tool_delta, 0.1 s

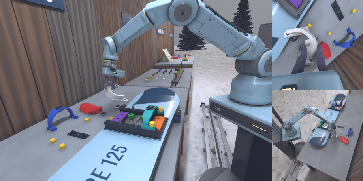R -151 164 622, -21 95 -24, -79 -31 -53, 28. Base. Camera 325, -2 30 95, 100 7 0

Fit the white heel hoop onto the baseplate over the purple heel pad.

R526513499497507533491 B500500500
